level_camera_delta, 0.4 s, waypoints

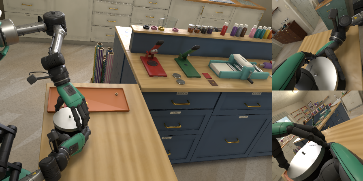R -138 693 689, -42 26 87, 90 -1 44, 96, tips 15 -13 123, 21 111 122, 4 108 125, -13 107 122, -28 101 103. L -142 646 691, 0 100 0, -81 0 59, 96, tips 15 19 119, 21 -110 122, 4 -111 124, -13 -107 121, -28 -103 103. Camera 1622, 10 56 82, 98 -17 0

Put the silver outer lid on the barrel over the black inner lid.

R500500501500500500496t499528503i501485505m500484502r500488503 L500505500500500500500t501501499i500498499m500498499r500498499l500499500
